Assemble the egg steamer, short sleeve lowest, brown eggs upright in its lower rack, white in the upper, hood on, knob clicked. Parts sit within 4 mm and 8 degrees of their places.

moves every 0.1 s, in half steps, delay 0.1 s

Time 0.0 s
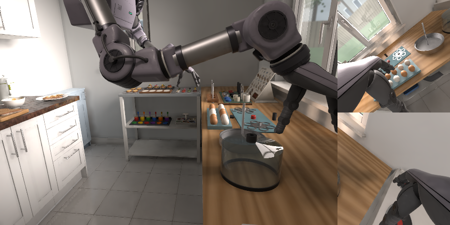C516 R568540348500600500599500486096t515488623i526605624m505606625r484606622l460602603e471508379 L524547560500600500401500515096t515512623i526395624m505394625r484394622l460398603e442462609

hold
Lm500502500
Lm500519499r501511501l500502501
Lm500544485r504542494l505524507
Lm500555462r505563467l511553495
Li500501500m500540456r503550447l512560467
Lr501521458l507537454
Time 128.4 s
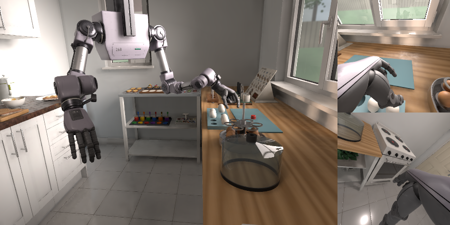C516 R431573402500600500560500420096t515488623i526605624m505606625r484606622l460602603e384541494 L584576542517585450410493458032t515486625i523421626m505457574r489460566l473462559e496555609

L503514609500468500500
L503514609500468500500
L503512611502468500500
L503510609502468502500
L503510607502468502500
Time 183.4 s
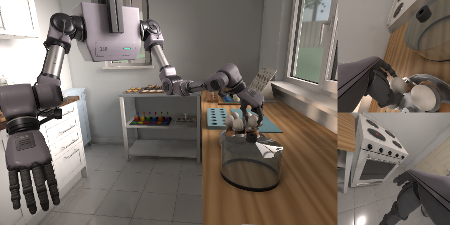C516 R425573353500600500560500420096t515488623i526605624m505606625r484606622l460602603e378541444 L586573462525593528430497572023t514480624i523429626m505455562r488457555l472459551e501542522

L500516500t501493499i499507498
L500510502t500501500i500501500
L498506502i500499500
hold
Lt500501500i500499500
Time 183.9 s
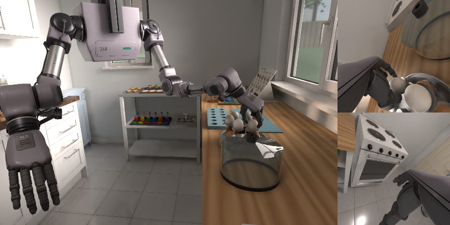C516 R425573353500600500560500420096t515488623i526605624m505606625r484606622l460602603e378541444 L586576462525593528430497572025t514481624i523427626m505455562r488457555l472459551e501542522

hold
Lt501505500i501495500m500500501
Lt501507500i500494500m500501505r500502505l500502504
Lt501505500m500502507r500501505l500501504
Lt500502500i500498500m500502508r500501505l500501504
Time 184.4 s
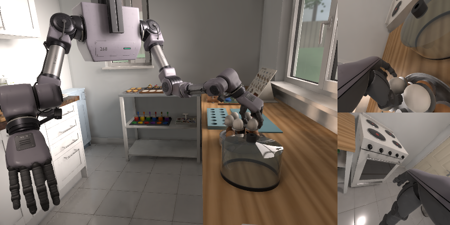C516 R425573353500600500560500420096t515488623i526605624m505606625r484606622l460602603e378541444 L586576462525593528430497572033t514487624i523421626m505456565r488458558l472461553e501542522

Lm500500506r500501505l500501504
Lt500499500m500499504r500501505l500501504
Lr500501504l500501503
Lm500500502
Lm500500501
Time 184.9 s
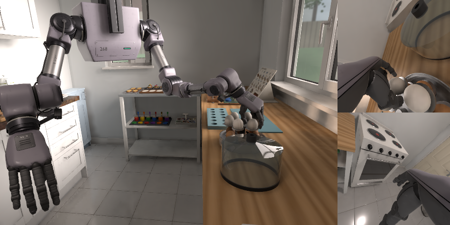C516 R425573353500600500560500420096t515488623i526605624m505606625r484606622l460602603e378541444 L586576462525593528430497572033t515487624i523420626m505456574r489460566l473462559e501542522

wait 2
L500484500
L500470500
L500462496496500502500
L497464490494498505500t501498501i500502500
L489466467489498511500t501496500i500504499
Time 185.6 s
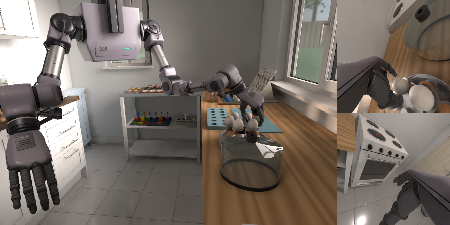C516 R425573353500600500560500420096t515488623i526605624m505606625r484606622l460602603e378541444 L586570462524594526430498572033t515487624i523420626m505456574r489460566l473462559e502541521

L479470442485498517500t501492500i500508499m500500498r500500498l500500499
L471474421480498520500t500499500i500501500m500500501r500500501l500500501
L467478411478498524500t499502500i500498501m500500501r500500501
L466482407476498524500m500500501
L466482405476500524500t500502500
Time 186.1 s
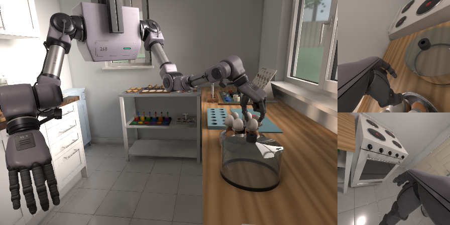C516 R425573353500600500560500420096t515488623i526605624m505606625r484606622l460602603e378541444 L579564444507599511429497571028t515484624i523424626m505456575r489460566l473462560e503533510

L466484407476500524500
L466486407478500524500
L467492415478498522500
L470496425480498520500
L482502454485500515500
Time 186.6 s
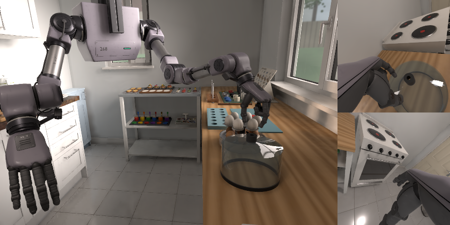C516 R425573353500600500560500420096t515488623i526605624m505606625r484606622l460602603e378541444 L569560419486599491429496571030t515485624i523423626m505456574r489460566l473462560e505522500

L494504479489500509500
L499506494494500505500
hold
hold
hold
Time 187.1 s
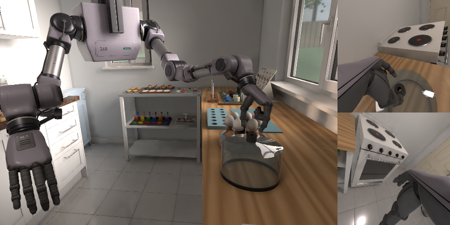C516 R425573353500600500560500420096t515488623i526605624m505606625r484606622l460602603e378541444 L567561414479597485430496571030t515485624i523423626m505456574r489460566l473462560e506521499

L502510502
L500520500
L500534500
L500540500t500498500i500503500
L500536500
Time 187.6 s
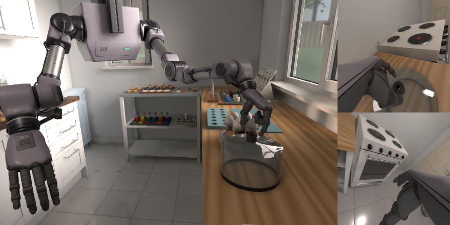C516 R425573353500600500560500420096t515488623i526605624m505606625r484606622l460602603e378541444 L567567414479597485430496571029t515484624i523423626m505456574r489460566l473462560e506521500

L500526500t500490499i499510498m500500499r500500499l500500499
Lt500499500i500502500m500500499r500501500
L500504500t500497499i500504499
Lt500502500i500497500m500500501
Lt500497500i500503500l500500501
Lt500497501r500499500
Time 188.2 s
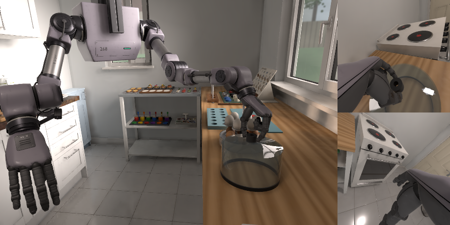C516 R425573353500600500560500420096t515488623i526605624m505606625r484606622l460602603e378541444 L567571414479597485430496571022t515480624i523429625m505456574r489461566l473462559e506521500

Lt500496500
Lt500501500i500504500
Lt500494499i499506499m500500499l500500499
Lt501482496i498517495m500500497r500500497l500500497
Lt503470491i498526490
Lt504469489i498528488m500500497r500500497l500500497
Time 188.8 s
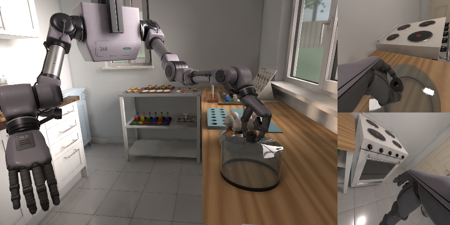C516 R425573353500600500560500420096t515488623i526605624m505606625r484606622l460602603e378541444 L567571414479597485430496571016t514476624i522433625m505456572r489460564l473462557e506521500

Lt504469489i497529487m500500497r500500497l500500498
Lm500500497r500500497l500500498
Lt505473491i498527489m500500497r500500497l500500498
Lt506471490i498528488m500500497r500500497l500500498
Lt506470489i497530487m500500497l500499498
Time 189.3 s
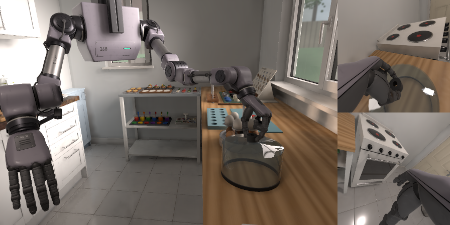C516 R425573353500600500560500420096t515488623i526605624m505606625r484606622l460602603e378541444 L567571414479597485430496571015t513474624i522433625m505456568r489460559l473462554e506521500

L500492500t506473491i498527489m500500497r500499497l500499498
L500478500t505481495i499519493m500500497l500499498
L503454506498500500500t505485496i499516495m500500497r500499498l500499498
L507426515498502500500t505482495i498519494m500499498r500499499
L512410529t504478494i498522492r500498499l500499499
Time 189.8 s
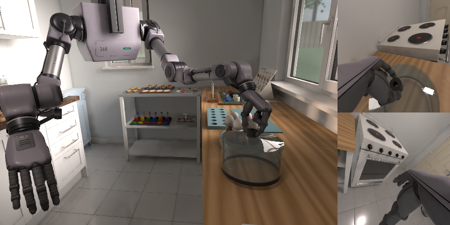C516 R425573353500600500560500420096t515488623i526605624m505606625r484606622l460602603e378541444 L567562416479597484430497571016t515475624i522433625m505456563r488458556l472460551e506522501

L515402541500504502500t504475492i498525490
L518408552500504502500t505472491i498527489
L519410558500504502500t505469489i497530487
L521412562498504504500
L525418562498506504500t506470489
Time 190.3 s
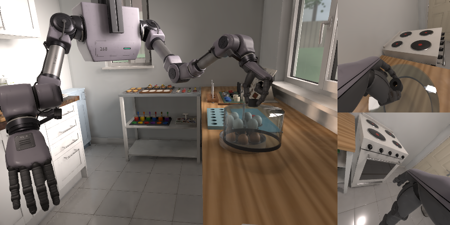C516 R425573353500600500560500420096t515488623i526605624m505606625r484606622l460602603e378541444 L571538429478596483432497573015t513474624i522434625m505455563r488457555l472460551e512524506

L526420566500506502500
L528420571500506502500
L528426573500506502500
L528432577502506502500
L525440584502508502500
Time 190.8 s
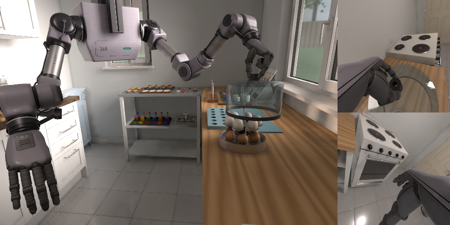C516 R425573353500600500560500420096t515488623i526605624m505606625r484606622l460602603e378541444 L579518449476596485437496577015t513474624i522434625m505455563r488457555l472460551e525521516

L522454592502508500500
L518472600502508498500
L509492601502508496500t508470489
L501510588502508498500
L498520566502506498500
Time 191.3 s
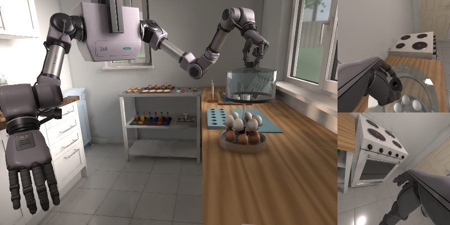C516 R425573353500600500560500420096t515488623i526605624m505606625r484606622l460602603e378541444 L581514472477597488442496581015t514474624i522434625m505455563r488457555l472460551e537522540

L499536538502504500500
L501554516
L500562504
L500550500
L500530500
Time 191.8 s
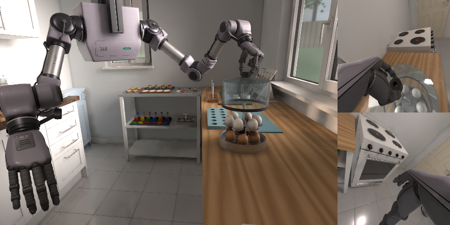C516 R425573353500600500560500420096t515488623i526605624m505606625r484606622l460602603e378541444 L581526477477597489443496582015t515474624i522434625m505455563r488457555l472460551e535528551

L502512500
hold
hold
hold
L498512500
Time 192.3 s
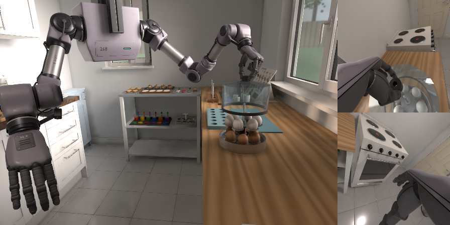C516 R425573353500600500560500420096t515488623i526605624m505606625r484606622l460602603e378541444 L581528477477597489443496582015t515474624i522434625m505455563r488457555l472460551e535528552

L498528500
L498550500500500498500
L500562500
L498572500
L500570500
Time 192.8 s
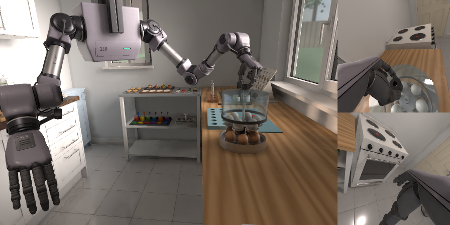C516 R425573353500600500560500420096t515488623i526605624m505606625r484606622l460602603e378541444 L581541477478597489443496582015t515474624i522434625m505455563r488457555l472460551e530534554

L500556500
L500536500
L500516498
L502506500
hold
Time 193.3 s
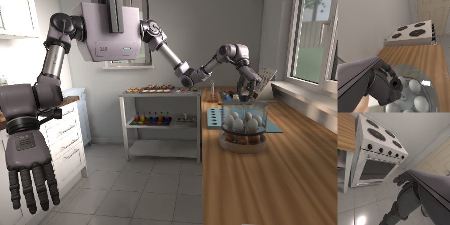C516 R425573353500600500560500420096t515488623i526605624m505606625r484606622l460602603e378541444 L581550477478597489443496582015t515474624i522434625m505455563r488457555l472460551e527537555

hold
hold
L500500498
L500504498498500502500
L500508500
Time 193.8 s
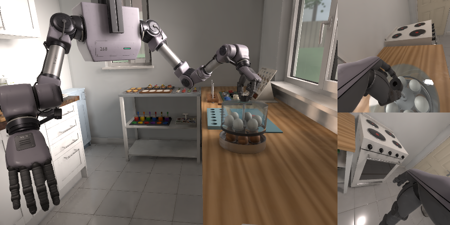C516 R425573353500600500560500420096t515488623i526605624m505606625r484606622l460602603e378541444 L581551476477597488443496582015t515474624i522434625m505455563r488457555l472460551e527537556

L500510502
L500510500
L500510498
L500510500
L500510500
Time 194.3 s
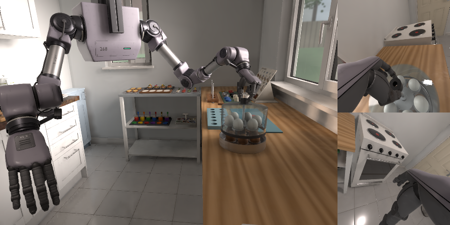C516 R425573353500600500560500420096t515488623i526605624m505606625r484606622l460602603e378541444 L581554477477597488443497582015t515474624i522434625m505455563r488457555l472460551e526537556

L502510500
L502510500
L500512500
L500512500
L500510500
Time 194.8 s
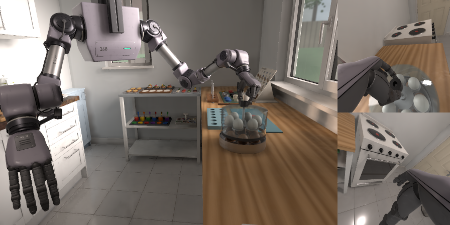C516 R425573353500600500560500420096t515488623i526605624m505606625r484606622l460602603e378541444 L581557477477597488443496582015t515474624i522434625m505455563r488457555l472460551e525538556

L502508500
L500510500
L500512500t508470489
L500510500
L500510500
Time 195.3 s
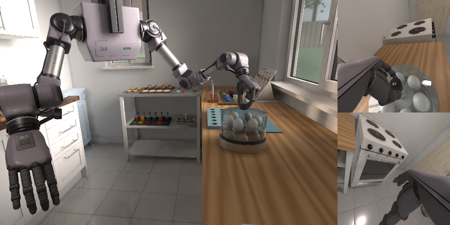C516 R425573353500600500560500420096t515488623i526605624m505606625r484606622l460602603e378541444 L581560477477597488443496582015t516475624i522434625m505455563r488457555l472460551e524539557

L500510498
L500512498
L498496500
L496496500t504468489
hold
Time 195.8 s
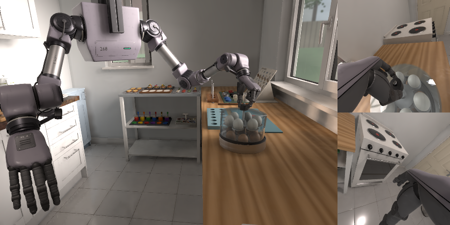C516 R425573353500600500560500420096t515488623i526605624m505606625r484606622l460602603e378541444 L581560477477597488443497582015t518475624i522434625m505455563r488457555l472460551e524539557

hold
hold
Lt504469489
L500496500
L500494500
L500492500
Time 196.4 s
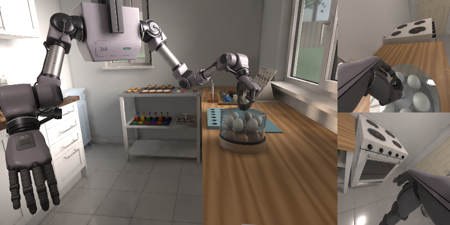C516 R425573353500600500560500420096t515488623i526605624m505606625r484606622l460602603e378541444 L581560477477597488443496582015t516475624i522434625m505455563r488457555l472460551e524539557

hold
hold
hold
L502498498
L502500498502502498500
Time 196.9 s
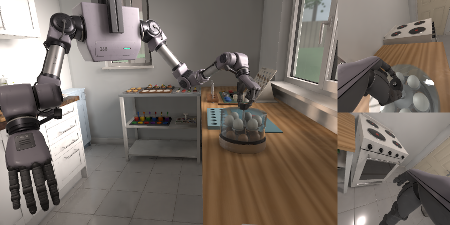C516 R425573353500600500560500420096t515488623i526605624m505606625r484606622l460602603e378541444 L581559477477597488443496582015t516475624i522434625m505455563r488457555l472460551e524539557

L502504498
L500508500
L500510500
L500510500
L500508500
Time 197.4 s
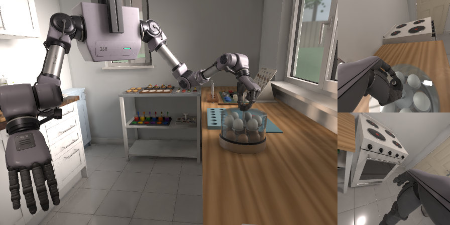C516 R425573353500600500560500420096t515488623i526605624m505606625r484606622l460602603e378541444 L581561477477597489444496582015t516475624i522434625m505455563r488457555l472460551e523539556

hold
hold
L500498500
hold
L500500500
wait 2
Lt504469489
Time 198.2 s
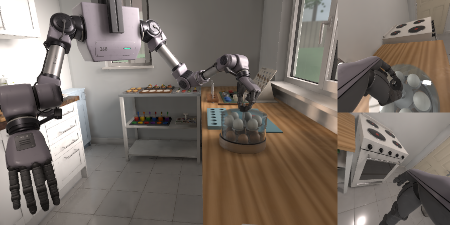C516 R425573353500600500560500420096t515488623i526605624m505606625r484606622l460602603e378541444 L581562477478597489443496582016t515476624i522434625m505455563r488457555l472460551e523539556

Lt502481495i498518494
Lt501497499i500503499
Lt501500500i500499500
Lt501500500
Lt501500500
Lt500501500i500500499
Lt500504500i500497500
Lt500507500i501492500m500501505r500502504l500501503
Lt500508500i501489501m500502507r500501505l501502505
Lt500505500i501494500m500502508r500501505l501502506
Lt499502500m500500506r500501505l500501505
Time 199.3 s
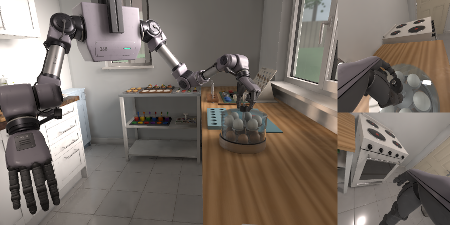C516 R425573353500600500560500420096t515488623i526605624m505606625r484606622l460602603e378541444 L581562477478597489444496582030t515485624i523423626m505457568r488458560l473462554e523539556

Lm500499504r500501505l500500504
L500494500t500499500r500501504l500500502
L500480500m500500502
L504466502500496498500m500500501r500501501
L513462511502492496500
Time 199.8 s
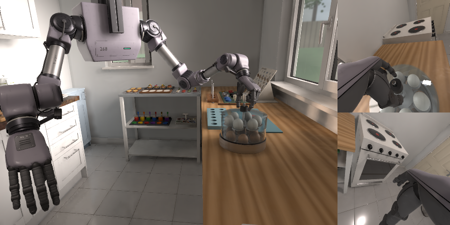C516 R425573353500600500560500420096t515488623i526605624m505606625r484606622l460602603e378541444 L581559477478597489443496582030t515485624i523423625m505457574r489459565l473462559e524539556

L526474526505486492500
L546490548507480489500t500493499i499507499m500500499
L557510567509476489500t500499500i500501500m500500501
L561522581509474489500t500495500i500505500m500499500
L559530589509474487500t500502501i500498501m500500501
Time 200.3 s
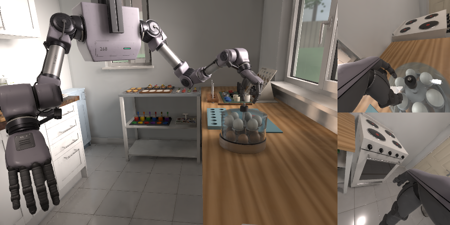C516 R425573353500600500560500420096t515488623i526605624m505606625r484606622l460602603e378541444 L592556488487599492431497572025t515482624i523426625m505457574r489460566l473462559e528536566

L554534593509474487500t500501500
L550534595511476489500
L546532594511478491500
L544530596511478491500
L542532598511476491500m500500499
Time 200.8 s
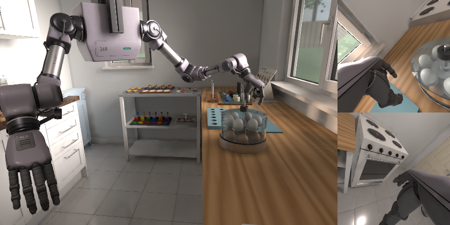C516 R425573353500600500560500420096t515488623i526605624m505606625r484606622l460602603e378541444 L606565513498600499416499555027t515482624i523425626m505456575r489460566l473462559e529530585

L540532596511476491500
L540534598511476491500
L540532598511476491500
L540534598513476493500
L540538598513476493500
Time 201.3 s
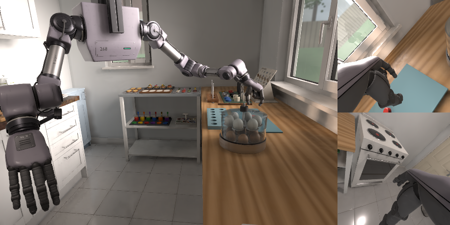C516 R425573353500600500560500420096t515488623i526605624m505606625r484606622l460602603e378541444 L617573539505600509406501535027t515482624i523425626m505456574r489460566l473462559e529523597

L538540594513476493500
L536544591514476495500
L533550583514476495500
L527552564512480495500
L517546540508484497500
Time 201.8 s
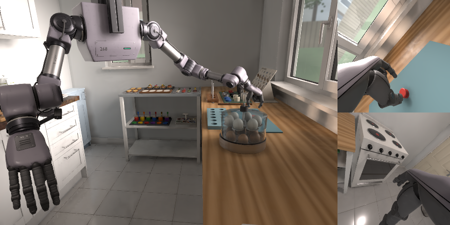C516 R425573353500600500560500420096t515488623i526605624m505606625r484606622l460602603e378541444 L627586564506597522401503513027t515482624i523425626m505456574r489460566l473462559e528526594

L508536519506490499500
hold
hold
L500500500
hold
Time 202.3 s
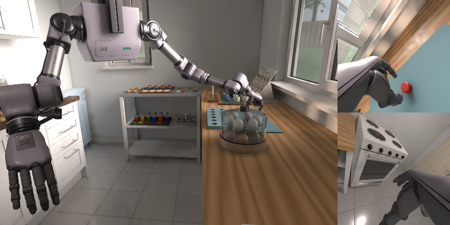C516 R425573353500600500560500420096t515488623i526605624m505606625r484606622l460602603e378541444 L628590567505597525400503509027t515482624i523425626m505456574r489460566l473462559e527529590

L500504500
L498512500
L498524500
L500536498
L502540498t500497500i500504500
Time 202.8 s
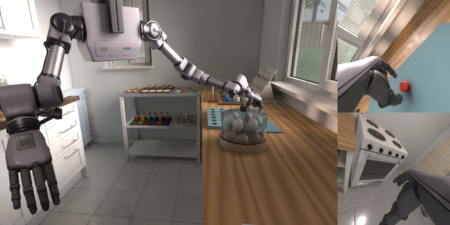C516 R425573353500600500560500420096t515488623i526605624m505606625r484606622l460602603e378541444 L628594567505597525400503509027t515482624i523425626m505456574r489460566l473462559e527531587

L500534498i500504499
L500522498500500498500t501486498i499515497m500500498r500500499l500500499
L500510500t500499500i500501500m500500501r500500501l500500501
Lt500494499i499506499m500500501r500499500l500501500
Lt500503501i501495501r500500501l500500501
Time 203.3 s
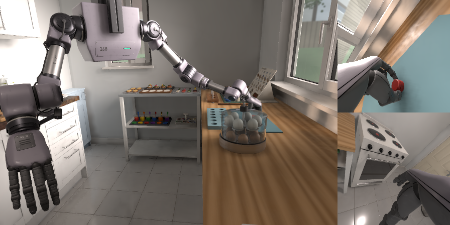C516 R425573353500600500560500420096t515488623i526605624m505606625r484606622l460602603e378541444 L628600567506597525400504509017t515476624i522432625m505457574r489460566l473462559e526533583

Lt500500501i500500501
Lt500492498i499508498m500500499r500500499l500500499
Lt502477493i498523492m500500497r500500497l500500497
Lt504464486i497534484
Lt505464485i497534483m500500497r500500497l500500497
